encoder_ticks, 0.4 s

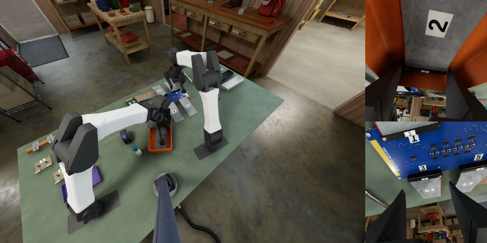R joints -3 28 83 44 88 -5, 519 -320 66, 43 2 -90, -5 100 0, 75. L joints 63 33 88 36 109 34, 302 -103 18, 46 -20 -86, 41 91 1, 75. Camera -97 -34 634, 50 -27 -83, -48 -88 0
2015,2369,2991,2544,3044,1989,75,2763,2418,3049,2452,3285,2439,75

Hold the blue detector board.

2034,2399,2914,2618,3046,2009,75,2757,2397,2967,2543,3272,2457,75
